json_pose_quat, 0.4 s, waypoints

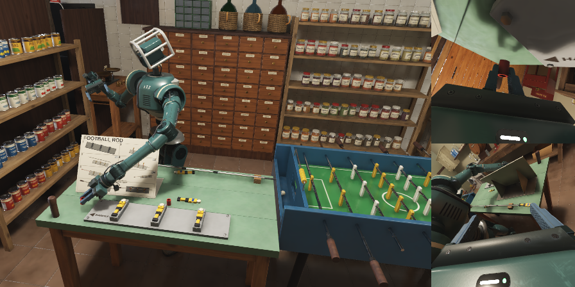R 316 -241 354, 10 93 -36, 89 -25 -38, 110. L 637 395 58, 77 -25 -59, 23 97 -11, 21. Base. Camera 864 1650 927, -57 -70 -44, -79 61 4
{"right": {"position": [0.316, -0.241, 0.354], "rotation": [0.456, -0.716, -0.412, -0.332], "gripper": 0.110}, "left": {"position": [0.637, 0.395, 0.058], "rotation": [0.440, 0.079, 0.889, -0.099], "gripper": 0.021}, "base": [0.000, 0.000, 0.000]}

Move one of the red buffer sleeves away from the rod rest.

{"right": {"position": [0.316, -0.241, 0.353]}, "left": {"position": [0.590, 0.497, 0.091], "rotation": [0.506, -0.173, 0.843, -0.057], "gripper": 0.015}}
